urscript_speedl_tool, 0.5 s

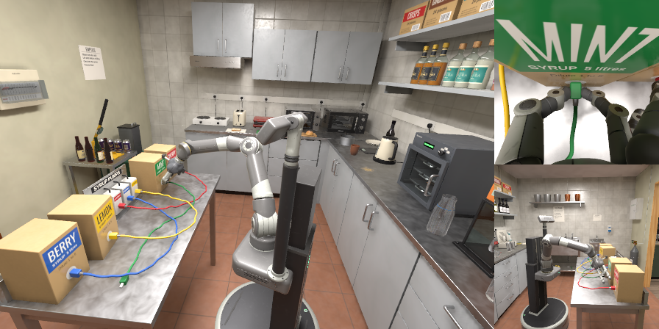R -483 661 1325, -55 82 14, 18 -4 98, 14, tips 0 -22 175, 30 126 155, 0 16 178, -30 121 160. Base. Camera 736, 2 37 93, 100 -4 0

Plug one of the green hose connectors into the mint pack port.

speedl(in_tool([-0.003, 0.000, -0.002, 0.00, 0.00, 0.00]), a=5)
rq_move(255)
set_thumb([0.000, 0.000, 0.000])
set_index([0.000, 0.000, 0.000])
set_middle([0.000, 0.000, 0.000])
set_ring([0.000, 0.000, 0.000])
set_base([0.000, 0.000, 0.000])
